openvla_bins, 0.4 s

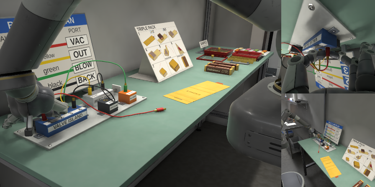R -295 64 828, -8 38 92, -99 2 -10, 9, tips 0 -18 158, 30 107 171, 0 14 161, -30 95 176. Camera 406, 1 -94 -34

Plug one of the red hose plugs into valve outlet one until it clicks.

128 128 128 128 128 128 40 128 122 129 128 136 123 128 135 127 128 141 121
